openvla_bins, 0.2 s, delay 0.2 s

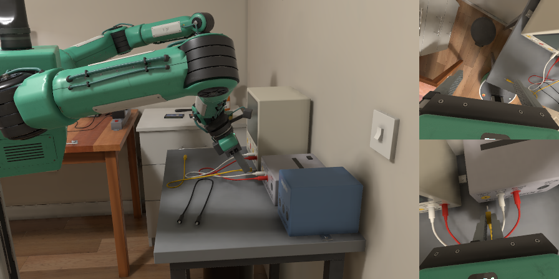R 105 82 1115, 52 80 29, 6 30 -95, 10. L -22 -223 1419, 2 95 30, 33 28 -90, 110. Base. Camera 470, -2 -95 -30

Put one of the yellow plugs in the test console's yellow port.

136 127 128 128 128 128 0 128 128 128 128 128 128 255 128 128 128
